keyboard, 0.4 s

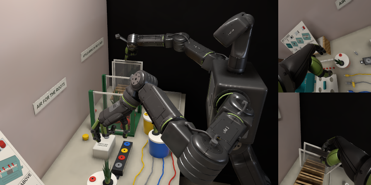R -73 548 1644, -29 92 25, 26 -18 95, 24, tips 15 27 124, 24 67 125, 6 66 125, -10 40 66, -21 39 59. L -82 507 687, 1 100 -1, 99 -1 15, 73, tips 15 -3 124, 24 -91 125, 6 -91 125, -10 -40 66, -22 -40 59. Base. Camera 835, 1 44 90, 100 -2 0

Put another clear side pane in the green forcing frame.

R> a1 f37 w2 k1 x21 thumb 1 9 -3 index -1 -5 -2 middle 0 -6 -2 little 0 1 -1
